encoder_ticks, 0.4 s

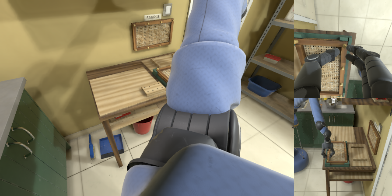R joints -15 128 -98 77 32 47 -33, 62 -1124 122, 1 0 -100, -80 59 -1, 18, tips 0 -22 177, 15 19 178, -15 19 178. Torso joints 560. Base. Head -63 42. Camera 89 -85 582, 34 -66 -67, -89 -45 0
1878,3504,938,2925,2416,2584,1668,18,0,-22,177,15,19,178,-15,19,178,560,0,0,2048,1332,2523

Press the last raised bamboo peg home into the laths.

1881,3502,926,2936,2419,2573,1658,17,0,-21,176,15,19,178,-15,19,178,560,0,0,2048,1332,2523
